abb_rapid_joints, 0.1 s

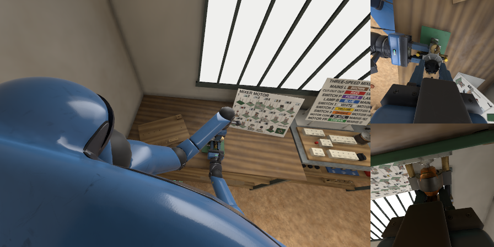R joints -37 3 51 -157 -37 -19, 519 51 92, 92 40 -2, -40 92 -1, 32. L joints -20 19 85 0 -105 135, 523 52 167, 0 0 -100, 91 42 0, 39. Torso joints 830. Base. Head 30 58. Camera 90 34 922, 46 27 -85, 50 -87 0
T_ROB_R: MoveAbsJ [-37.1,3.4,50.8,-156.9,-36.6,-18.8], vmax, fine, tool0;
T_ROB_R: g_MoveTo 32.3;
T_ROB_L: MoveAbsJ [-20.2,19.4,85.4,0.1,-104.9,135.0], vmax, fine, tool0;
T_ROB_L: g_MoveTo 39.2;
Set_torso [830.0];
Set_base [0.0,0.0,0.0];
Set_head [30.0,58.0];

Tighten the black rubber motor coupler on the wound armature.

T_ROB_R: MoveAbsJ [-37.1,3.4,50.7,-156.9,-36.6,-18.9], vmax, fine, tool0;
T_ROB_R: g_MoveTo 0.0;
T_ROB_L: MoveAbsJ [-20.2,19.5,85.3,0.1,-104.8,156.0], vmax, fine, tool0;
Set_base [0.1,0.0,0.0];
